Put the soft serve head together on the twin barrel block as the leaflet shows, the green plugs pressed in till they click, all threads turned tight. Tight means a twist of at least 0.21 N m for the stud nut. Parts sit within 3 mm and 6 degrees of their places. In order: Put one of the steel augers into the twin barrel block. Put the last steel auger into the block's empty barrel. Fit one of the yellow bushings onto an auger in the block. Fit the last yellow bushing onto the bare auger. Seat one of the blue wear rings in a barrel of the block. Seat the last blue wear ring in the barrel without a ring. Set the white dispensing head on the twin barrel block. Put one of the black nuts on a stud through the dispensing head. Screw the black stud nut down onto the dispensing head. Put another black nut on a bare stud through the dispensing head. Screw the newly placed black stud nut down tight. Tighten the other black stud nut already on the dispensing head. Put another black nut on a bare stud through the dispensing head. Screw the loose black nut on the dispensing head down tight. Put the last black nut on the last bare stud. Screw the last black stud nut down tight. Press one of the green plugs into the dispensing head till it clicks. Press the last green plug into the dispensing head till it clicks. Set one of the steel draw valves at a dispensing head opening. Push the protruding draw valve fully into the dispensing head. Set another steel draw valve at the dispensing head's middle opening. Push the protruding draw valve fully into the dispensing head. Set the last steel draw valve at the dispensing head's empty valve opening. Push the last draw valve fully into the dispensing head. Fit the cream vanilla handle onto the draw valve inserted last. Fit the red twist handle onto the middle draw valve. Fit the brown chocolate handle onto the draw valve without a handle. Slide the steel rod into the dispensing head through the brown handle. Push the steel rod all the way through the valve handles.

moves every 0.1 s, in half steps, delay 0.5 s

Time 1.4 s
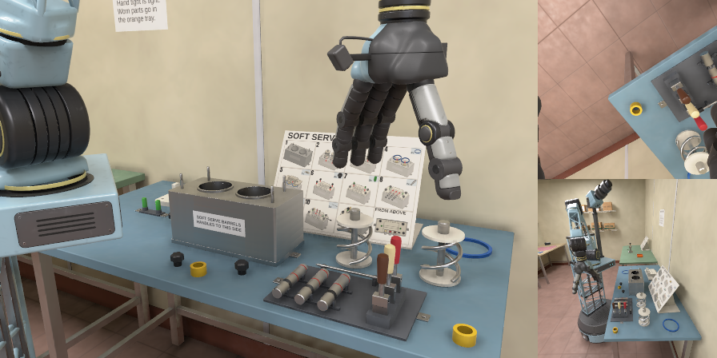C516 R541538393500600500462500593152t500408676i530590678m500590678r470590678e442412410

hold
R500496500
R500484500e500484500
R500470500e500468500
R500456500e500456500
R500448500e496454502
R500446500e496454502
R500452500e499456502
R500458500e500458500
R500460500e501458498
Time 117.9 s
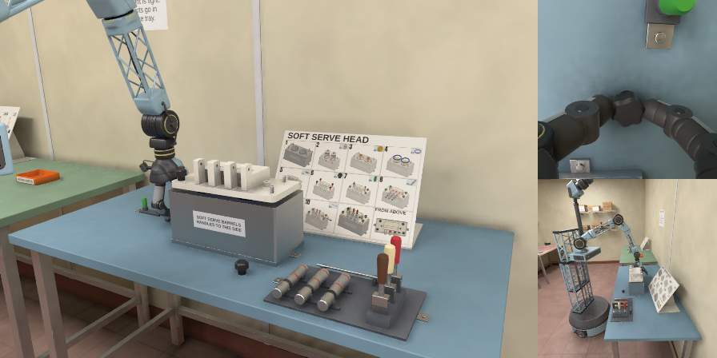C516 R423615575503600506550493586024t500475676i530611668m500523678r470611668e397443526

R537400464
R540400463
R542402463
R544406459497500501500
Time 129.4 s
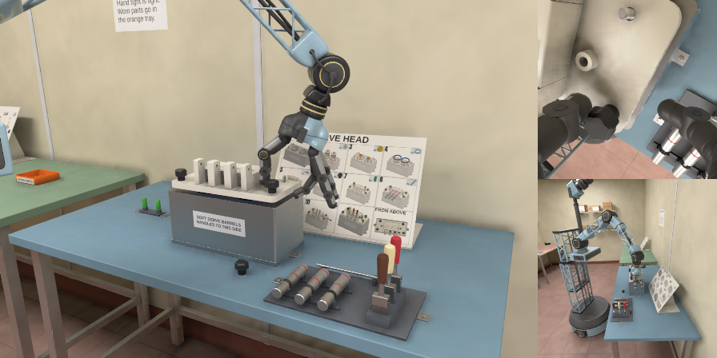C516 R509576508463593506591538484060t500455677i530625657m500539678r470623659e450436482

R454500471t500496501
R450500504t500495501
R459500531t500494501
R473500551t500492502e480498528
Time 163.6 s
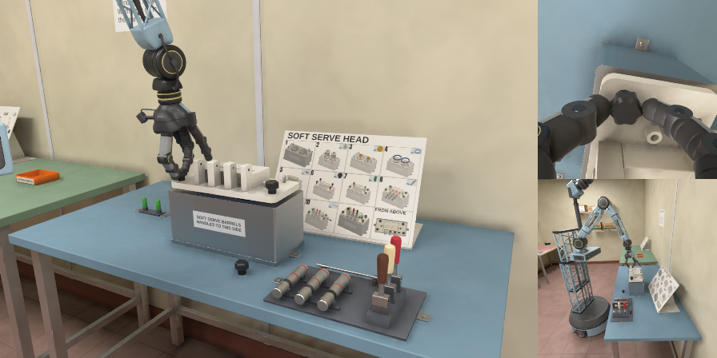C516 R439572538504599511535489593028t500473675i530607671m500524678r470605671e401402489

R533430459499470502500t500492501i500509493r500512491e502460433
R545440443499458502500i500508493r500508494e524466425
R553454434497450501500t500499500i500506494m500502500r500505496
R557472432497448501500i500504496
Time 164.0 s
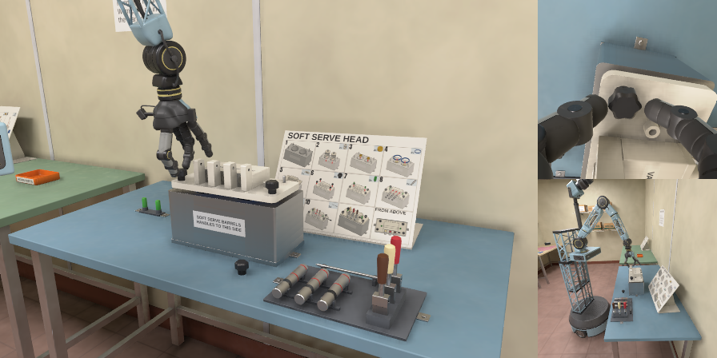C516 R440567538504599511534488593041t500466675i530612667m500531678r470611667e398399486

R557490432497448501500i500503497
R558500430497446501500i500503497r500501499
R559504428497444501500
R561506422497442501500i500503497
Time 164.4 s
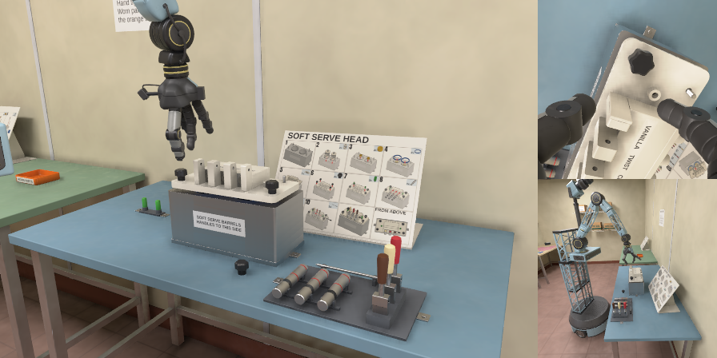C516 R448554528501599511507489599057t500458676i530620661m500539678r470624658e401391471

R565508418498438499500i500503497
R569510416498434499500i500503497
R566528421498438499500
R558552430498446499500i500505496
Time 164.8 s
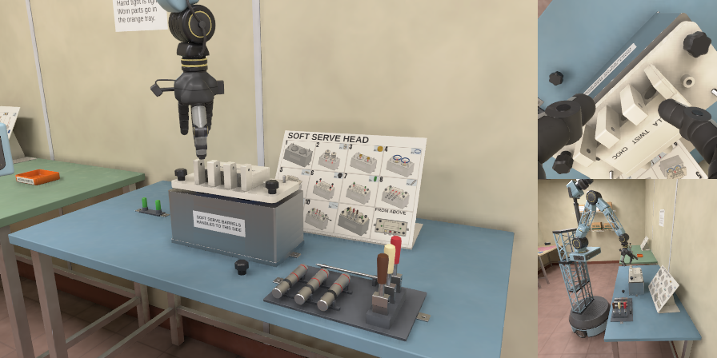C516 R460553514497600509468491594058t500458676i530618663m500539678r470625657e412391461

R540580452498462499500
R523600472499478497500i500506495e572556517
R510612485499488497500i500505496e568564531
R506612490499492497500i500504496e567570533
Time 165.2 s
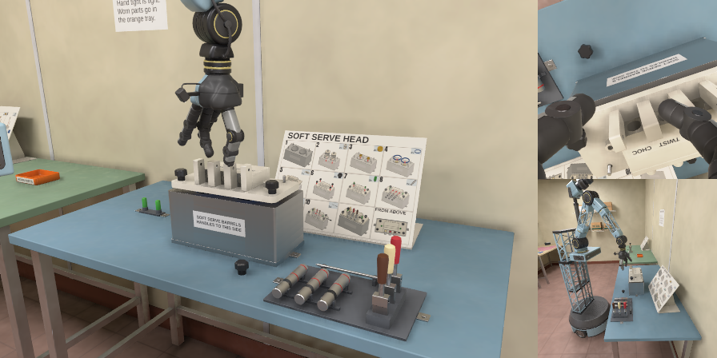C516 R472555499494600506433492574058t500458676i530616664m500539678r470625657e420393452

R506610490501494498500i500503497e565574529
R508604491501494498500
R505586492
R503564495499496497500
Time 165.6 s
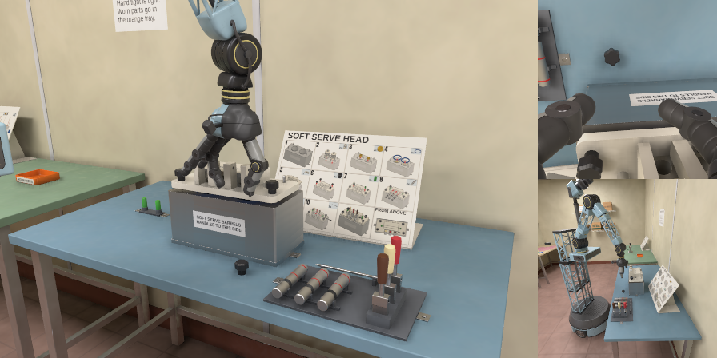C516 R479575489493600504416492554058t500458676i530622660m500539678r470625657e440406451

R501534498
R500514500
hold
hold
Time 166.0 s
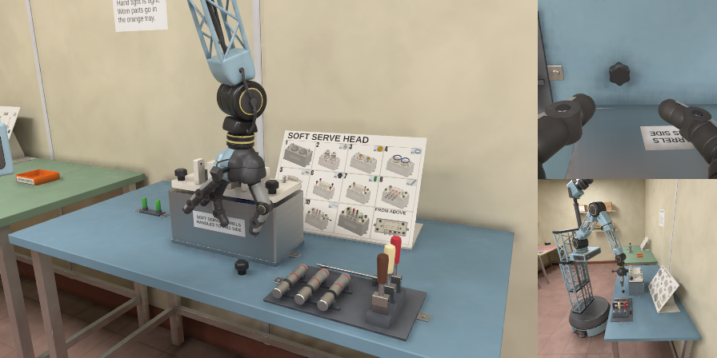C516 R481596487493600504414492550058t500458676i530624657m500539678r470625657e452420456

hold
hold
hold
hold
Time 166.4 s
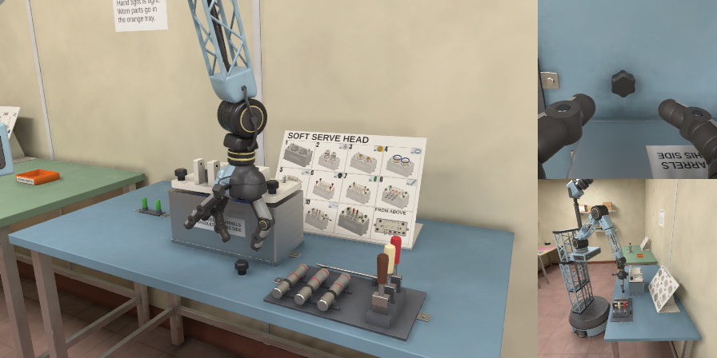C516 R481601487494600504413493549058t500458676i530624657m500539678r470625657e454424457

R500524500t500501500m500499500
R499546502t500504500m500495500
R499556502t500508500m500492500
R500546500t500511500m500490500
R498540499502500501500t500512500m500489500
R500536500t500512500m500488500
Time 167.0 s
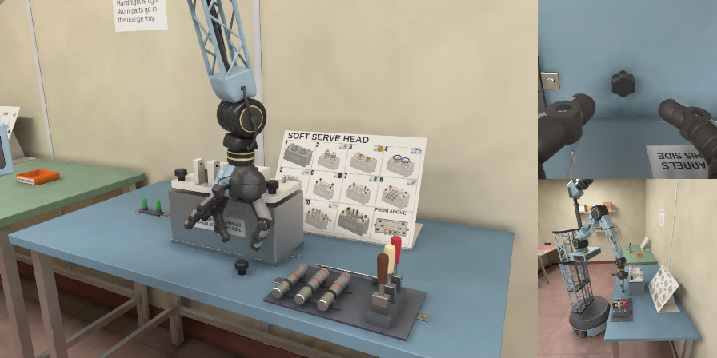C516 R481602487494600504413493550058t500458676i530624657m500539678r470625657e455425458

R500524500500500500500t500512500m500488500
Rt500502500m500497499
Rt500503498i500496503m500493497r500496503
Rt500505497i500493506m500488495r500493506
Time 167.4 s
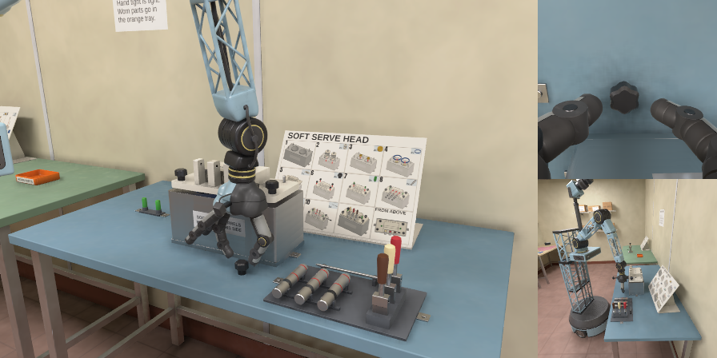C516 R481612487494600504413493550041t500466676i530624657m500530678r470625657e459432460

Rt500507497i500492506r500493506
Rt500508498i500492506r500492506
Ri500492506r500492506
Ri500492505m500489496r500492505
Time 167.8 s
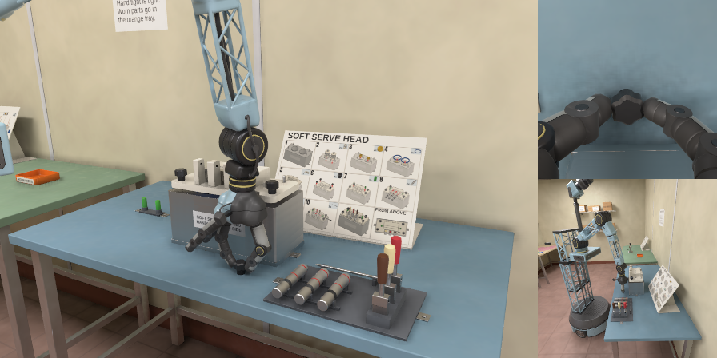C516 R481616487494600504413493550026t500474676i530623658m500523678r470624658e461436461

Ri500492505r500492505
Ri500492505r500492505
R500494500i500492505r500492505
R500474500i500492504r500492505
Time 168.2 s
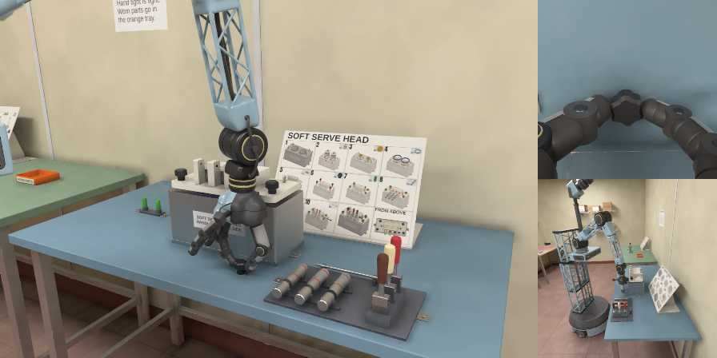C516 R481616487494600504413493550024t500474676i530613666m500522678r470614665e461436461

R500452500i500492504r500492504
R502434501500502500500
R503422502
R504406505500504500500i500498501r500497501e453428480
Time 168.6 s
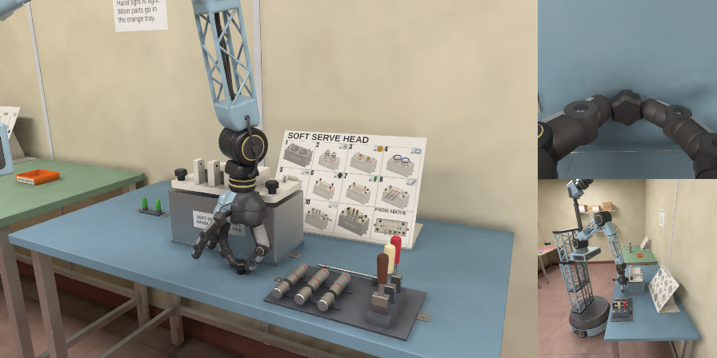C516 R481615487494600504413493550024t500474676i530603672m500522678r470604672e461436461

R502392504500506500500e443422478
R503386507499506502500
R505386508499506502500
R506386509499508502500
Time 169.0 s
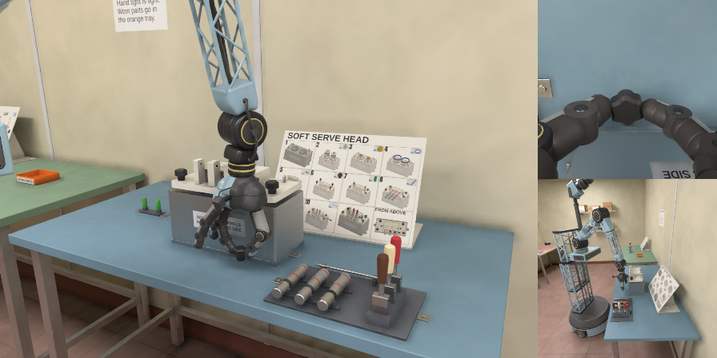C516 R481603488494600504414493550024t500474676i530596676m500522678r470596676e456426457

R506386509499510502500
R510390514499514502500
R516402520500518500500
R521436530500526500500
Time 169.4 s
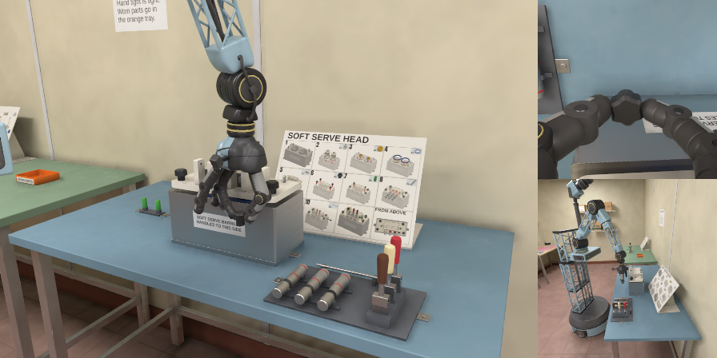C516 R482580489494600504416493554024t500474676i530595676m500522678r470594676e443409452

R527470536499534502500
R528492539499538502500
R529496540500538500500e500512538
R527498540500538500500
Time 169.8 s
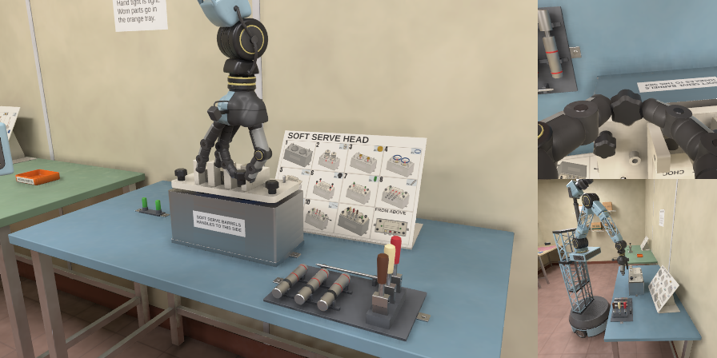C516 R484558491495600505422493562024t500474676i530595676m500522678r470594676e430397447

R527500540500538500500
R528506539498538499500
R528508539498538499500
R526512542500536500500
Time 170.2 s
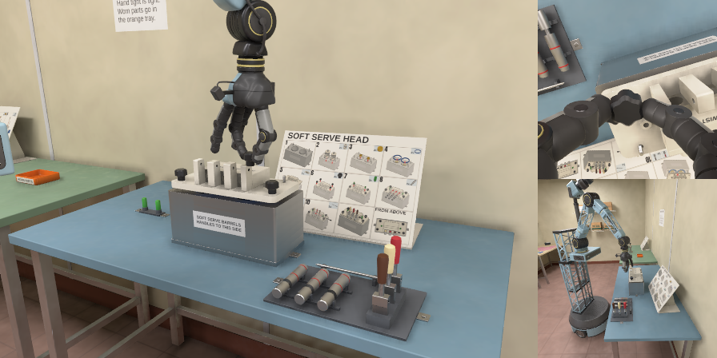C516 R489554498495600505437493577024t500474676i530595676m500522678r470594676e429397450

R527516540501536498500
R529518537499538497500
R526520538498538499500
R527520540500536500500
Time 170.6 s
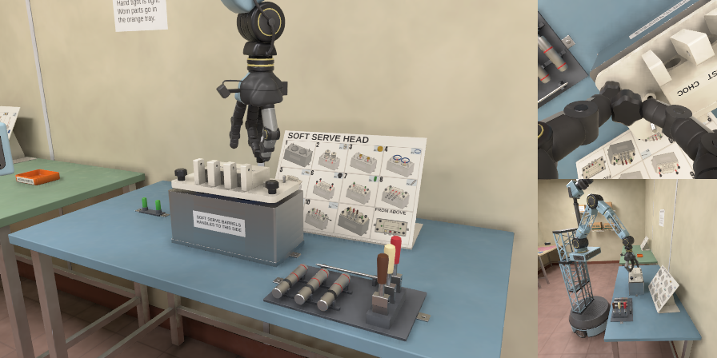C516 R495554507497600506464494593024t500474676i530595676m500522678r470594676e430402461

R528522539501536498500
R526520538501536498500
R522520537500534500500
R520520529500528500500
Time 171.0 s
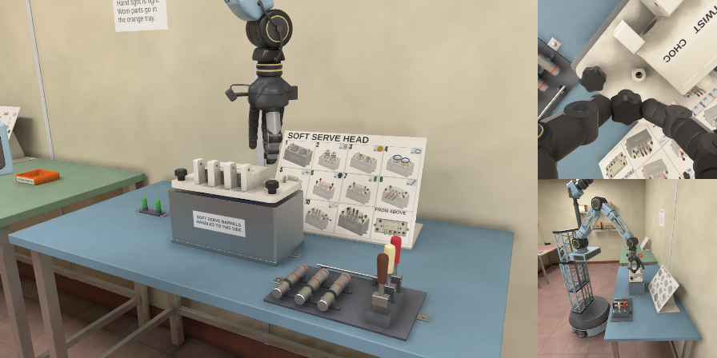C516 R501558516499600505491494599024t500474676i530595676m500522678r470594676e432407469

R515518521501520498500
R508510510499510497500
hold
R500500500
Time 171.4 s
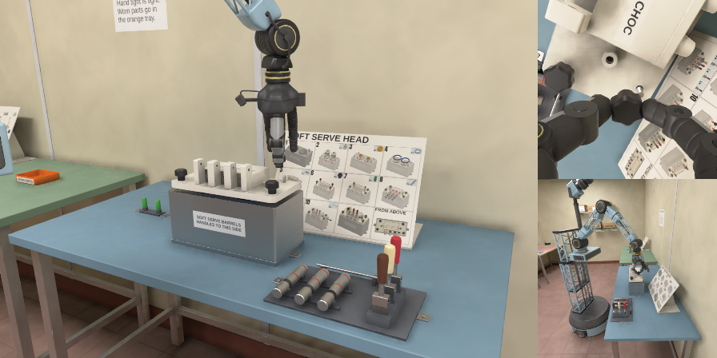C516 R506562524500600505517495598024t500474676i530595676m500522678r470594676e434414477

hold
R500500500
hold
hold
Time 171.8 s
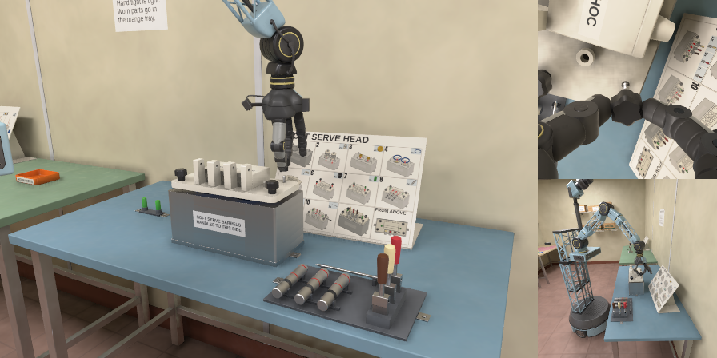C516 R508565527501600505526495597024t500474676i530595676m500522678r470594676e434417481

hold
hold
R500512500
R500524500499500502500
R499530502
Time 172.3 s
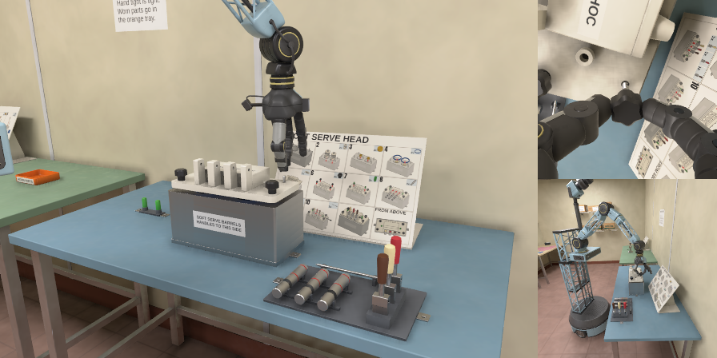C516 R508565527501600505525495597024t500474676i530595676m500522678r470594676e434417481

R499526502
R500520500500504500500
R501514498500510500500
R500508500500524500500
R498502499500538500500m500490497e482504524
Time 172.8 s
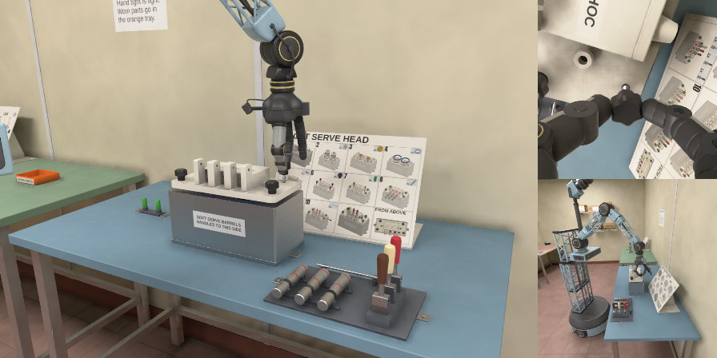C516 R508569527500600504525496597024t500474676i530595676m500522678r470594676e436420482

R498502499500552500500
R498502499498560499500
R498502499498564499500
R498502499500562500500
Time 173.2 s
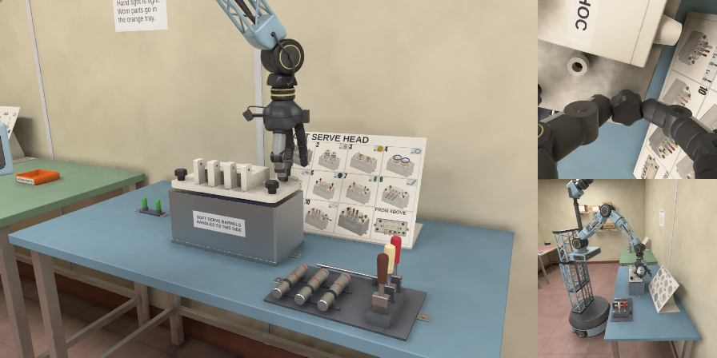C516 R508572527501600504533496594024t500474676i530595676m500522677r470594676e436421484

R498502499500556500500
R500502500500546500500
R500496500500530500500
R498492499500514500500
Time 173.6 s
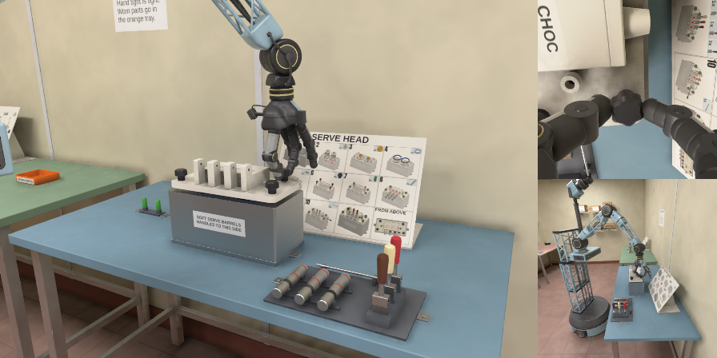C516 R508572527502600503568496573024t500475676i530595676m500522678r470594676e431422490

R498492499
hold
hold
hold
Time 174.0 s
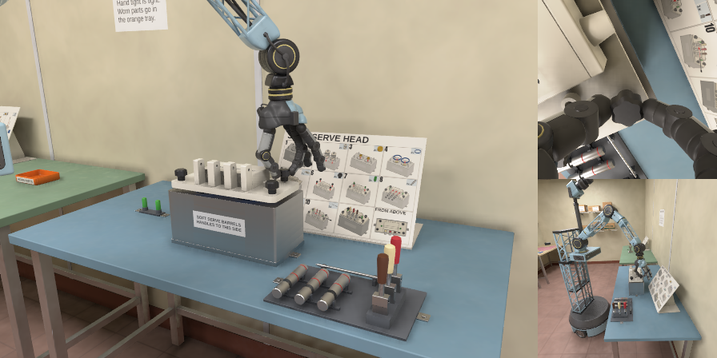C516 R508572527503600503588496548024t500475676i530595676m500522678r470594676e428423494

hold
hold
hold
hold
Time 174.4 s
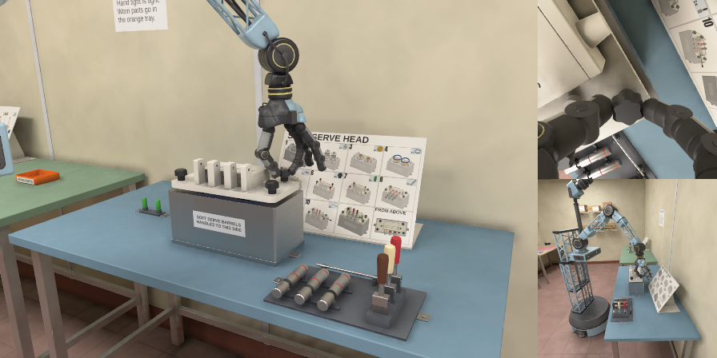C516 R508571526503600502589496546024t500475676i530595676m500523678r470594676e427423494

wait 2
R500498500500502500500t500505498m500492497
Rt500501499m500498499
Rt500499500m500501500
R500500500
Rt500499500m500501500
R501504498498500503500t500499500m500501500
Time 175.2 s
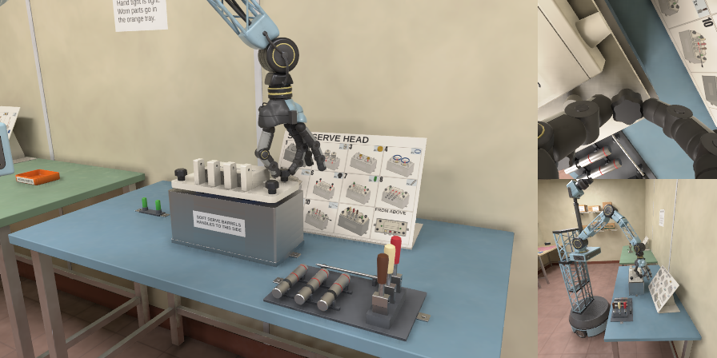C516 R508571526503600502589496546024t500475676i530595676m500523678r470594676e427423494

R504508500493502515500t500496500m500503500
R510514504486502526500t500493500i500511494m500507500r500511494
R515520507481502538500t500491500i500519489m500509500r500520489
R514520509481502542500t500489500i500520488m500511500r500520488
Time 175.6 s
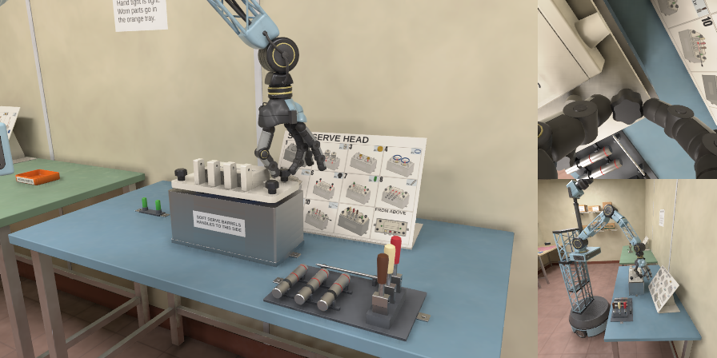C516 R508571527503600502589496545027t500474676i530595676m500524678r470594676e427423494

R511518505484504537500i500517488r500517488
R508514503486502529500i500511492r500511491
R503508502491500518500i500507494r500508494
Ri500504497
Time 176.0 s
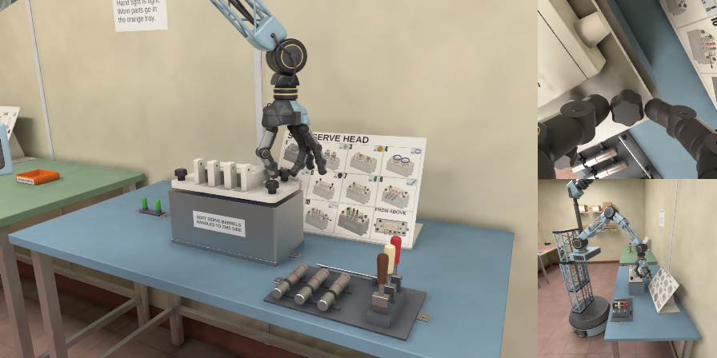C516 R509573527491599496589510544037t500469676i530601673m500529678r470600673e434433498

R498500499r500502498
hold
hold
hold
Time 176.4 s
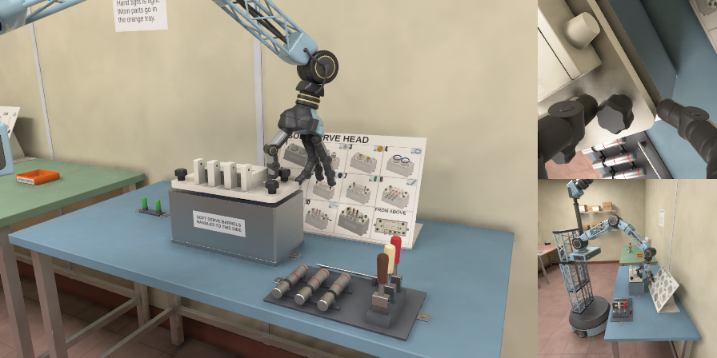C516 R510576528469594486585534540054t500460676i530621660m500538678r470620661e443447499

Rr500501500
hold
R503500507
R510500532
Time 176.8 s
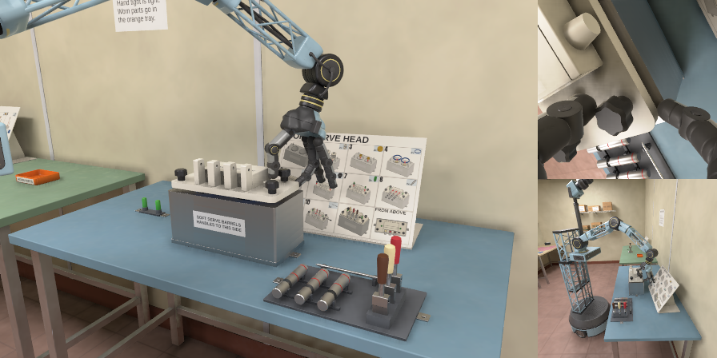C516 R510576528466593484584537540056t500459676i530625657m500538678r470624657e445450499

R522500552
R534502547
R547500523
R551500490t500505499
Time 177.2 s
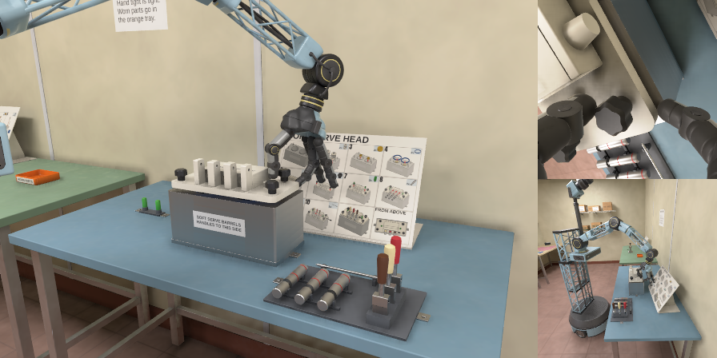C516 R511576528466593484584537540056t500459676i530625657m500538678r470625656e445450499

R546500465t500506499e527524484
R529502443i500502498e513496482
R507504433i500501499e502472485
R473500452t500495501e487452494
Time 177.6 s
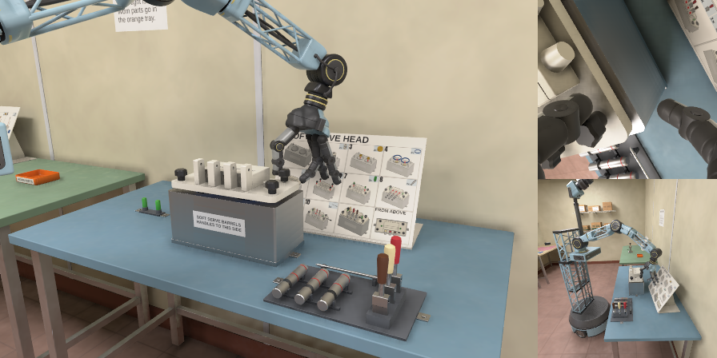C516 R516576537466593484584537540060t500456676i530625657m500538678r470625657e448460500

R456498477t500492502e475448503
R448500508e469462516
R452500536500500500500t500491502
R464500560t500493501
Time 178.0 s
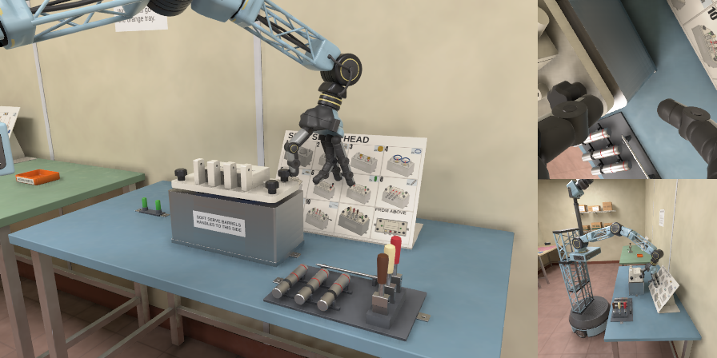C516 R523576529466593485584537539049t500466674i530625656m500539678r470625657e452461497

R493498564
R524500544t500504499
R543502518t500504499
R549502490t500504499
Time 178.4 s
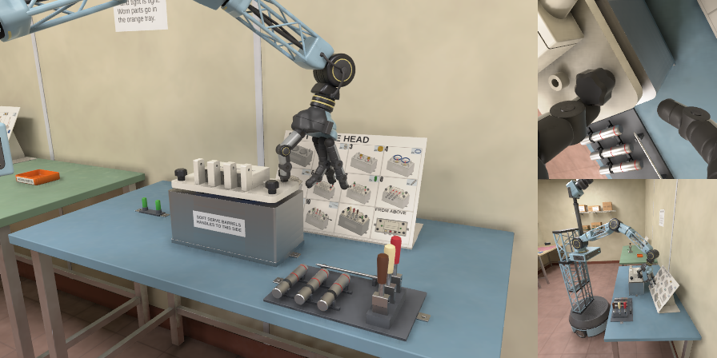C516 R514576527466593485583537541059t500456677i530625656m500539678r470625657e447453498

R546500465t500506499
R530500441
R511502426
R476502447t500494502
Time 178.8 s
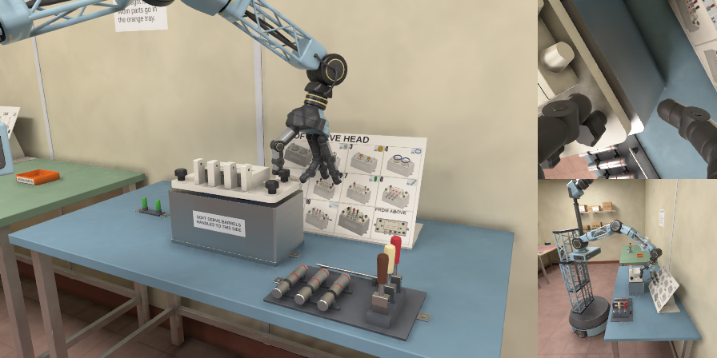C516 R515576537466593484584537540061t500454676i530625656m500539678r470625657e446457501

R454500478t500493502
R450500509t500495501
R452500536t500494501
R467498560
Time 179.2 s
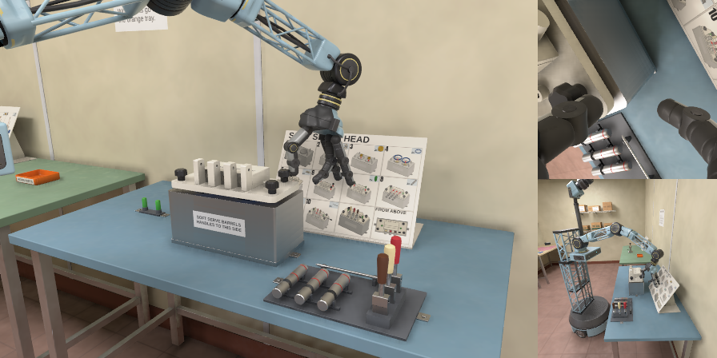C516 R523576529466593485584538539049t500466674i530625657m500539678r470625657e452461496

R492498566e490528527
R523500545t500505500
R542502519t500505499
R550500489t500505499
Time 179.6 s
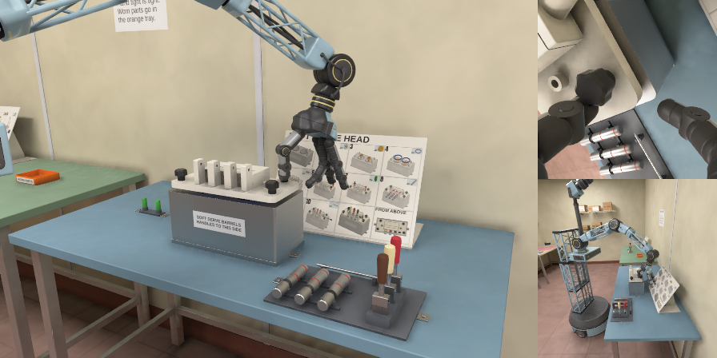C516 R514576527466593485583537540059t500456676i530625657m500539678r470625657e447453498

R546502465t500505499
R529502443t500503500
R506504430
R475500449t500495501
